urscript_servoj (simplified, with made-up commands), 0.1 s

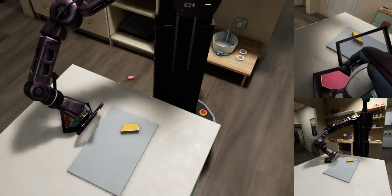R joints 46 68 -85 50 140 -77 -99, 327 -426 27, -34 14 -93, 39 92 0, 27, tips 13 12 104, 12 66 105, 5 37 55, -9 35 49, -18 34 45. Torso joints 731. Base. Camera 957 -198 855, -64 2 -77, 3 100 0
servoj([0.8094, 1.1795, -1.4872, 0.8728, 2.4497, -1.3446, -1.7289])
rq_move(170)
set_thumb([0.013, 0.012, 0.104])
set_index([0.012, 0.066, 0.105])
set_middle([0.005, 0.037, 0.055])
set_ring([-0.009, 0.035, 0.049])
set_little([-0.018, 0.034, 0.045])
set_torso([0.731])
set_base([0.000, 0.000, 0.0000])

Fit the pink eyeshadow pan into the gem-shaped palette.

servoj([0.8621, 1.2807, -1.4802, 1.0788, 2.3788, -1.3544, -1.6704])
rq_move(166)
set_thumb([0.012, 0.011, 0.104])
set_index([0.012, 0.067, 0.105])
set_middle([0.005, 0.037, 0.056])
set_ring([-0.008, 0.035, 0.049])
set_little([-0.017, 0.033, 0.045])
set_base([0.000, 0.000, 0.0002])
